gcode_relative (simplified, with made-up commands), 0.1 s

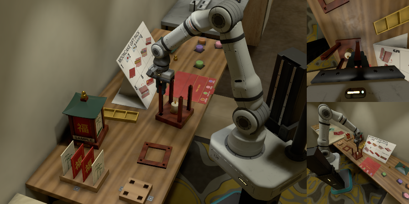R 185 -429 169, -1 1 -100, 44 -90 -1, 15. Base. Camera 1015 732 1242, -44 -65 -62, -83 56 1

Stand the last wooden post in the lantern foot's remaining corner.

G91 G1 X0.4 Y1.5 Z-2.0 A0.0 B0.0 C0.0 S0.4
